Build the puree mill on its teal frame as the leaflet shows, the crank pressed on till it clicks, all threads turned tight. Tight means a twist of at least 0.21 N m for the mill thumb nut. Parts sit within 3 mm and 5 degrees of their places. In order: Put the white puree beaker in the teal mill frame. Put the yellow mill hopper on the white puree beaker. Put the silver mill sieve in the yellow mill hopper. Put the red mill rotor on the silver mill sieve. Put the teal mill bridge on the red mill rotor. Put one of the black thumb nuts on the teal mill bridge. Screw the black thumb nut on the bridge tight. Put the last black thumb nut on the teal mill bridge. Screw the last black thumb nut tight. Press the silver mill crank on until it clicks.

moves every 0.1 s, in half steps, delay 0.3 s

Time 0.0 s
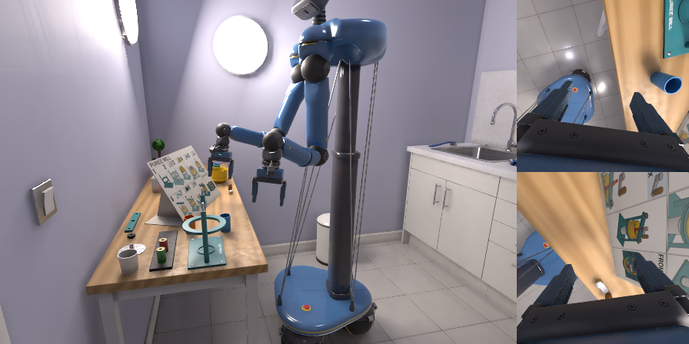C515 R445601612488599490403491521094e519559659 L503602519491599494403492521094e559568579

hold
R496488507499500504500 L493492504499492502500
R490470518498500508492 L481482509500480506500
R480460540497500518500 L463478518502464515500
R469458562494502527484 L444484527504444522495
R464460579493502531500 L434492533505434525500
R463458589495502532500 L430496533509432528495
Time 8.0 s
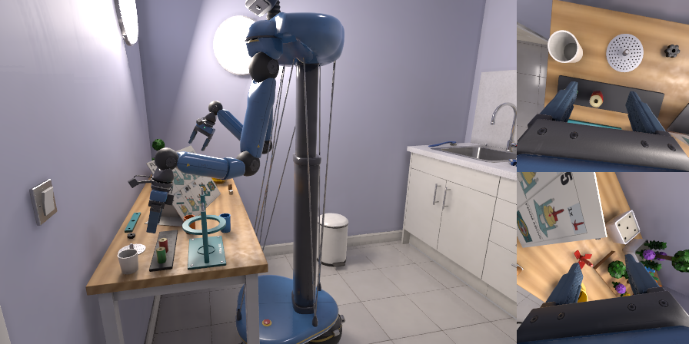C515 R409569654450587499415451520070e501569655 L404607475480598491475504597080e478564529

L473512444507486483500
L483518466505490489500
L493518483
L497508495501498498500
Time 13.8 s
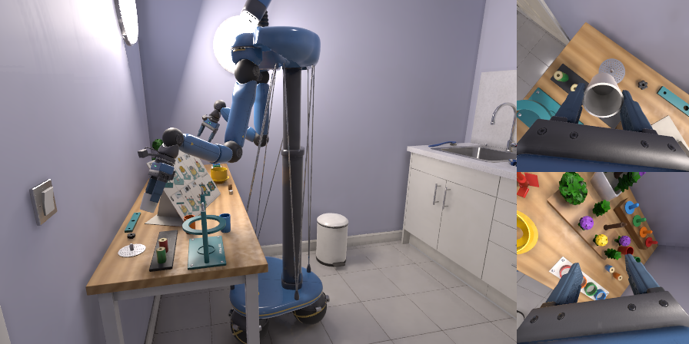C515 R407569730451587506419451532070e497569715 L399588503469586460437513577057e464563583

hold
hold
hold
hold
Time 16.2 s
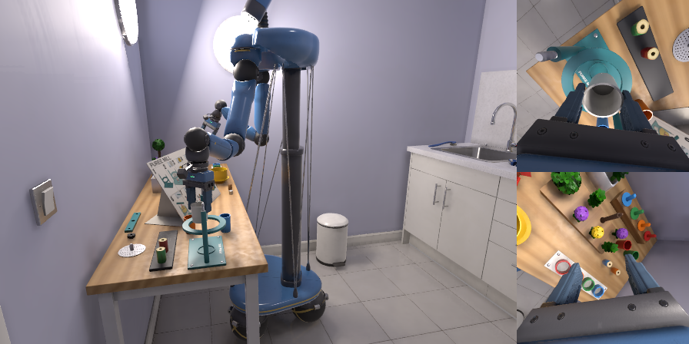C515 R407569730450587507419451532070e498569717 L450596481500600499413500550057e469551559

L500498502500500500500
hold
L500502500
L498516502
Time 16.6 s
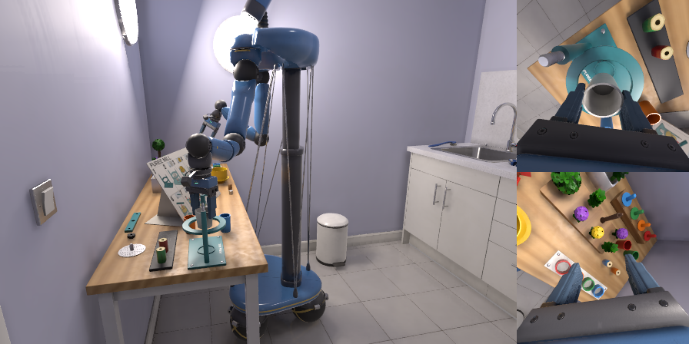C515 R407569730451587507419451532070e498569717 L450597482501600499413501549057e469551558

L495532505
L497544506500500502500
L500550502
L500554500
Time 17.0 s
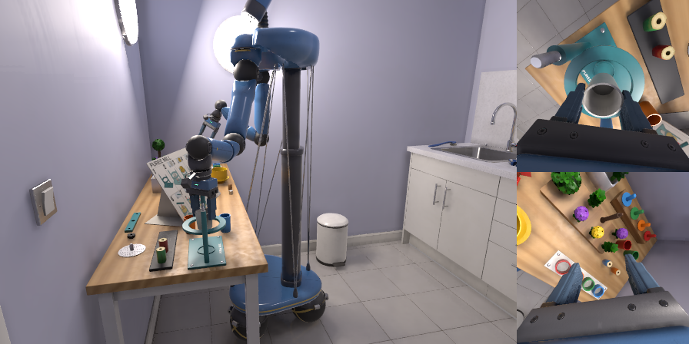C515 R407569730451587507419451532070e498569717 L450602482501600500413501549057e469552559

L500554500
L500548500
L500540500
L500530500
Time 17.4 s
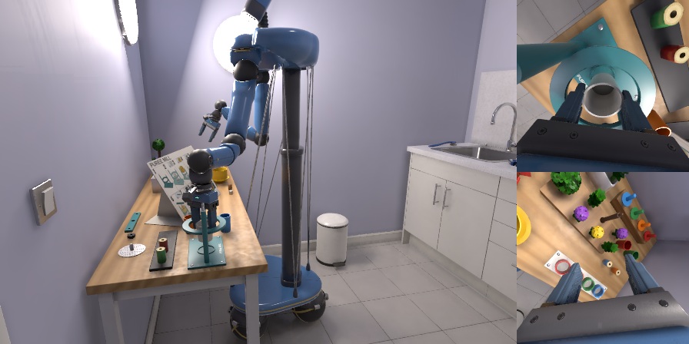C515 R407569730451587507419451532070e498569717 L450613482500600500413500549057e469552560

L500520500
hold
L500502502
hold
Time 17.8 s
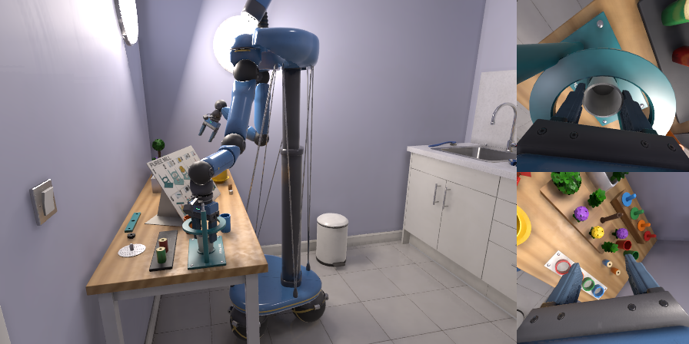C515 R407569730451587507419451532070e498569717 L449620482500600499413500549057e469552559

hold
L500502500500500500510
L500502500500500500506
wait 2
L500502500
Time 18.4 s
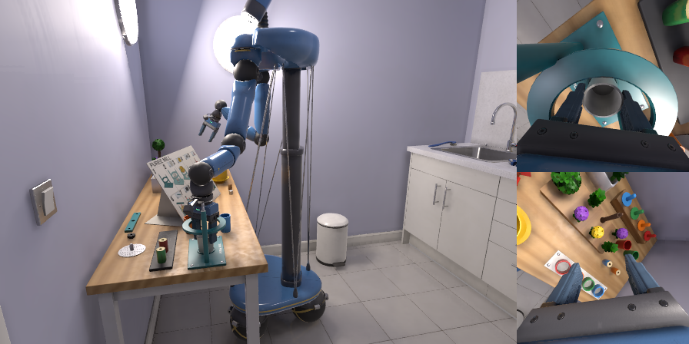C515 R407569730451587507419451532070e498569717 L449620482500600499413500549057e469552559

hold
L502496502
L502476502
L500456500
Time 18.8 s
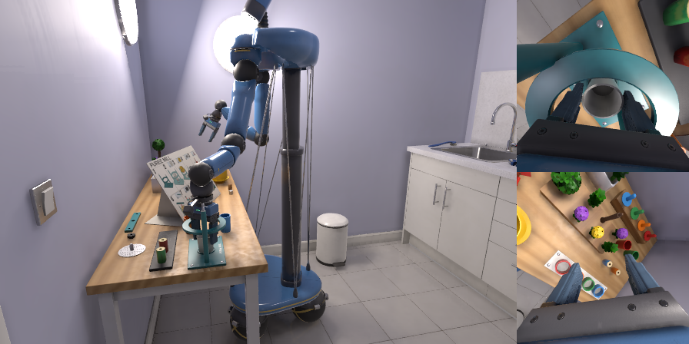C515 R407569730451587507419451532070e498569717 L449621482500600499413500549063e469552559

L500444500
L500438500
L500434500
L498428498498502502500
